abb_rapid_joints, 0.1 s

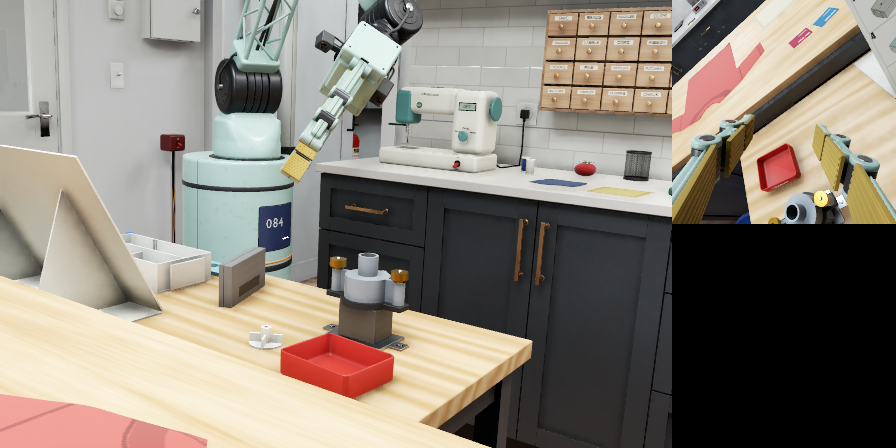R joints 24 33 120 -97 43 14, 653 -531 1098, 9 -78 -61, -70 38 -60, 80. Torso joints 153. Camera 1314 -1351 1196, -58 79 -19, 80 60 4
MoveAbsJ [24.2,32.9,119.5,-96.7,42.9,13.8], vmax, fine, tool0;
g_MoveTo 79.7;
Set_torso [153.4];

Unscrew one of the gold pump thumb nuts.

MoveAbsJ [23.7,34.2,115.2,-84.6,42.9,21.5], vmax, fine, tool0;
g_MoveTo 39.8;
